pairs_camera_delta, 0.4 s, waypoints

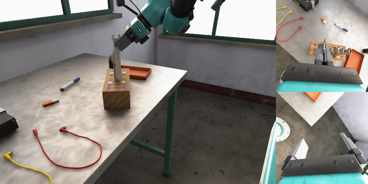R 337 -433 894, -49 70 52, -40 -71 57, 94. L -62 -165 644, -75 59 28, -5 -47 88, 1. Camera 393, -2 -88 -47

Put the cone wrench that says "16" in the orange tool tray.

R: position x=+0 y=+0 z=+0 | L: position x=+46 y=-14 z=+1 rotation rx=+1.8 ry=-1.7 rz=-0.7 grip=-1
